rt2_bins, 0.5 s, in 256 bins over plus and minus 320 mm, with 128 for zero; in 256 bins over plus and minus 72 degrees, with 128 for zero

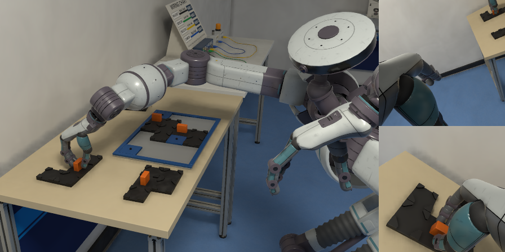R 942 -28 36, 0 0 -100, 95 -33 0, 20, tips 22 37 153, 29 78 154, 6 77 155. L 329 503 306, 0 0 -100, -100 0 0, 119, tips 21 14 152, 30 -130 154, 6 -130 154. Base. Camera 574 1221 761, 0 -91 -42, -100 0 2

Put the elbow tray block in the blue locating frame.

0 128 128 125 128 128 128 228 128 130 128 128 127 128 128 127 128 128 128 128 128 128 128 0 128 128 128 128 128 128 128 128 128 128 128 128
